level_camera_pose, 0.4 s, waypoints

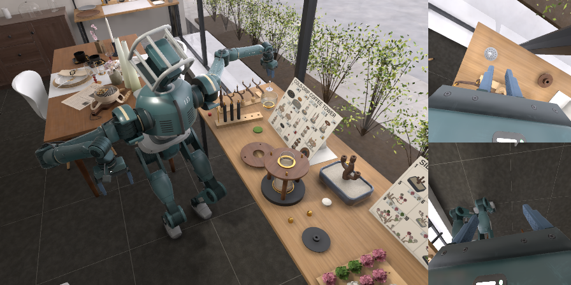R -439 837 726, 0 100 0, -88 0 -47, 97. L 315 917 1704, 20 97 16, 59 1 -80, 26. Base. Camera 1053, -4 66 75, 100 7 0
R390709432500600500412500453097 L579729676520597516559501420026 B500500500

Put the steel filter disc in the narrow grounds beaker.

L580733686
